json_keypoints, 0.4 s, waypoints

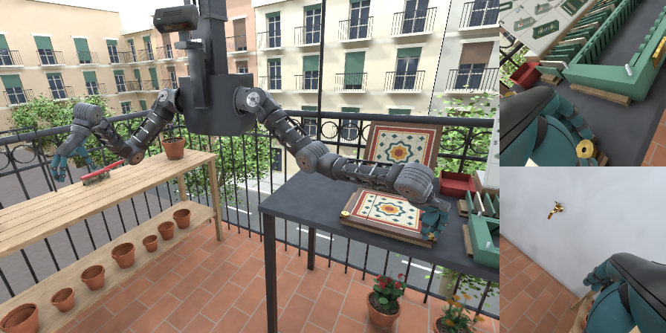R 557 -243 213, 0 0 -100, 100 0 0, 96, tips 15 -12 123, 21 106 124, 4 106 125, -13 107 122. L 218 881 44, 0 1 -100, 80 -60 -1, 22, tips 16 -28 124, 24 -64 125, 7 -66 125, -10 -41 65. Base. Camera 1009 719 533, -82 -45 -36, -46 88 -6
{"right": {"points": [556.9, -243.2, 333.4, 498.9, -243.3, 213.4, 614.9, -243.2, 213.4], "thumb": [15.0, -12.0, 123.1], "index": [21.1, 105.6, 124.2], "middle": [4.0, 106.3, 125.3], "ring": [-12.5, 106.7, 121.6]}, "left": {"points": [218.6, 880.7, 163.9, 234.8, 868.9, 43.7, 201.3, 893.8, 44.0], "thumb": [15.7, -28.2, 124.2], "index": [24.0, -64.4, 125.0], "middle": [6.6, -65.6, 124.9], "ring": [-10.2, -40.6, 65.4]}, "base": [0.0, 0.0, 0.000]}

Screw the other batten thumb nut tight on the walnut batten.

{"right": {"points": [556.8, -243.1, 333.4, 498.8, -243.2, 213.4, 614.8, -243.1, 213.4]}, "left": {"points": [219.3, 880.0, 162.5, 224.1, 868.1, 42.5, 212.9, 890.0, 42.4], "thumb": [15.9, -40.5, 120.7], "index": [23.1, -59.9, 123.7], "middle": [5.6, -59.9, 123.3], "ring": [-10.2, -40.6, 60.0]}}
